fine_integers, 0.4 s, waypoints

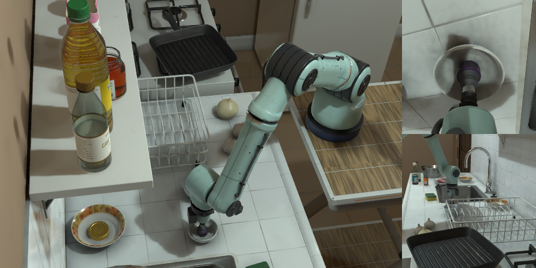R 722 217 883, 0 0 -100, 0 100 0, 0. Camera 947 1206 2257, -15 -70 -70, -98 17 3
72197,21679,88322,-7,-31391,27,0

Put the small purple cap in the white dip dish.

72146,21680,88130,0,-31387,17,4000
